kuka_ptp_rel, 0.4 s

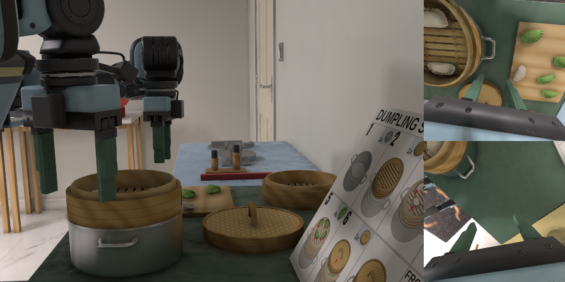R joints 142 49 -100 105 -74 93 -19, 497 -251 196, 0 1 -100, 96 -29 0, 81. L joints 120 40 -78 109 95 -98 -108, 480 164 156, 1 -5 -100, -6 100 -5, 46. Torso joints 365. Base. Camera 760 -767 335, -18 97 -15, 98 18 -2

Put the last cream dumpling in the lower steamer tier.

R: PTP_REL {A1 -0.06, A2 -0.01, A3 -0.03, A4 -0.02, A5 -0.03, A6 -0.04, A7 -0.02}
L: PTP_REL {A1 -4.81, A2 8.90, A3 -3.78, A4 0.55, A5 -5.64, A6 3.95, A7 -12.91}
L: GRIP(50.1)
